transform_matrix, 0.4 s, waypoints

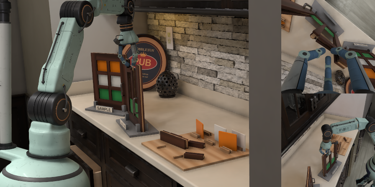R 525 87 288, 6 -6 -100, 38 93 -3, 18, tips 0 -17 146, 14 8 146, -16 9 146. Base. Camera -1045 -1320 615, 74 64 -22, 65 -76 -5
matrix: -0.924 0.378 0.056 0.525 0.375 0.925 -0.056 0.087 -0.073 -0.030 -0.997 0.288; gripper: 0.018; thumb: 0.000 -0.017 0.146; index: 0.014 0.008 0.146; middle: -0.016 0.009 0.146
base: 0.000 0.000 0.000

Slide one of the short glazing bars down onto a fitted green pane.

matrix: -0.785 0.585 0.202 0.521 0.577 0.810 -0.104 0.084 -0.225 0.035 -0.974 0.290; gripper: 0.020; thumb: 0.000 -0.018 0.146; index: 0.015 0.009 0.147; middle: -0.016 0.009 0.147
